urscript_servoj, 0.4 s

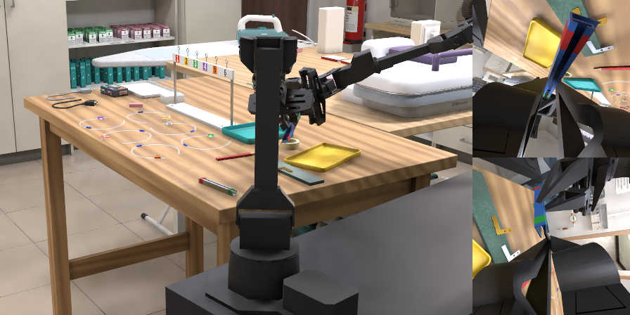R joints 39 31 81 85 51 -12, 427 28 138, -5 96 -29, 2 29 96, 1. L joints 44 5 108 48 26 -51, 379 71 132, 29 -73 -62, 88 46 -12, 12. Camera -806 1333 580, 70 -64 -30, -67 -74 1
servoj([0.6781, 0.5361, 1.4113, 1.4864, 0.8899, -0.2152]) # right
rq_move(252) # right
servoj([0.7686, 0.0817, 1.8877, 0.8352, 0.4474, -0.8967]) # left
rq_move(208) # left

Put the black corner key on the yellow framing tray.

servoj([0.6527, 0.5361, 1.4112, 1.4568, 0.9433, -0.2010]) # right
rq_move(255) # right
servoj([0.7572, 0.0225, 1.9778, 0.8975, 0.4370, -0.9733]) # left
rq_move(225) # left
